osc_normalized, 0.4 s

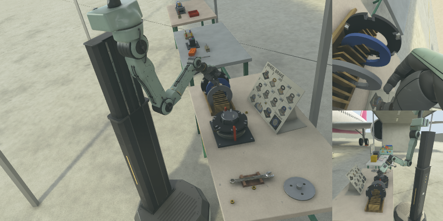R 154 556 238, 54 17 -83, -42 91 -8, 11, tips 19 35 149, 21 77 150, 8 52 90, -13 49 80. Base. Camera 1037 -761 1156, -61 56 -56, 75 63 -19

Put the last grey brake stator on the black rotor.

[-0.100, 0.159, -0.004, 0.164, -0.032, 0.414, 0.82, 0.000, 0.000, 0.000, 0.000, 0.000, 0.000, 0.000, 0.000, 0.000, 0.000, 0.000, 0.000, 0.000, 0.000, 0.000]
